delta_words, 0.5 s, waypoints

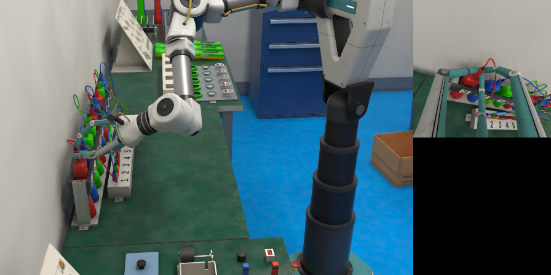R -335 660 1213, -87 46 16, 13 -11 99, 8, tips 0 -16 199, 8 3 199, -5 2 198. Base. Camera 863, 0 45 89, 100 0 0

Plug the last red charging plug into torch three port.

R right 6 down 4 near 1 tipright 3 open 15t501530488i482478489m510480492 B500500500
